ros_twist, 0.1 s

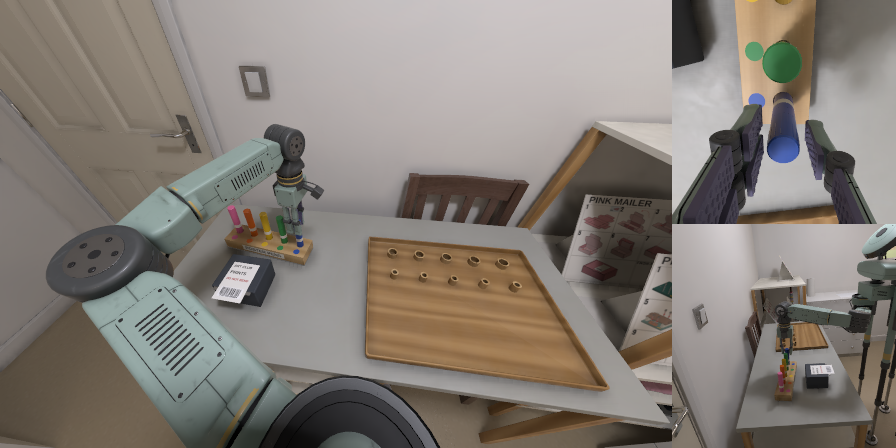R 714 189 133, 0 0 -100, 99 -16 0, 34. Base. Camera 239 11 580, 73 10 -67, 13 -99 0

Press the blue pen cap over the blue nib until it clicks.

twist: {linear: {x: 0.000, y: 0.000, z: 0.000}, angular: {x: 0.00, y: 0.00, z: 0.00}}
gripper: {position: 0.034}
cmd_vel: {linear: {x: 0.000, y: 0.000}, angular: {z: 0.00}}
